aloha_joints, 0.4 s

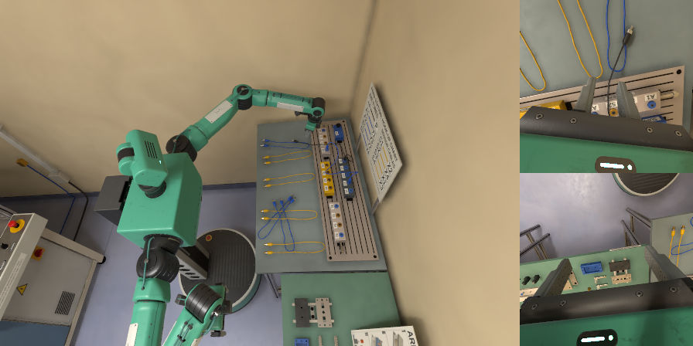R joints 98 90 -62 139 119 -113 54, 299 -386 373, 0 0 -100, 0 100 0, 110. L joints 94 51 -106 62 96 -91 -11, 664 518 158, -19 8 -98, 37 93 1, 32. Torso joints 707. Base. Camera 527 -484 1298, -10 55 -83, 99 0 -12
[1.638, 0.886, -1.857, 1.087, 1.674, -1.581, -0.191, 0.29, 1.712, 1.576, -1.079, 2.422, 2.073, -1.967, 0.950, 1.00, 0.707, 0.000, 0.000, 0.000]

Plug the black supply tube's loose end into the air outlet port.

[1.570, 0.809, -1.942, 0.946, 1.604, -1.724, -0.373, 0.29, 1.712, 1.577, -1.079, 2.423, 2.073, -1.967, 0.950, 1.00, 0.707, 0.000, 0.000, 0.000]
